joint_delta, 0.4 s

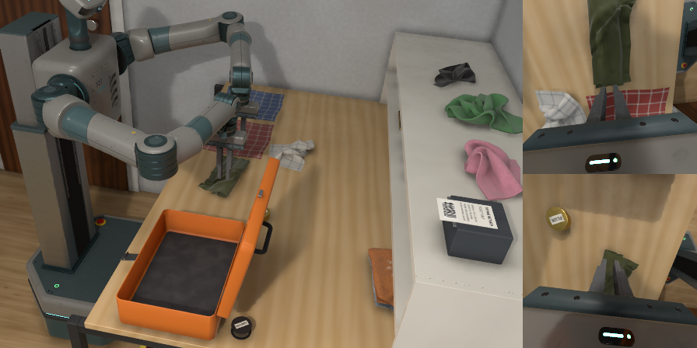R joints 92 30 -89 108 -88 91 -12, 566 -105 82, 0 0 -100, -100 1 0, 16. L joints 102 29 -103 108 98 -80 -14, 565 107 82, 0 0 -100, -100 0 0, 16. Torso joints 589. Base. Camera 875 -1472 1068, -11 81 -57, 98 18 6

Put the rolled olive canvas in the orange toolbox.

R496501498506496497505540 L495499498497496503499554 B500500500
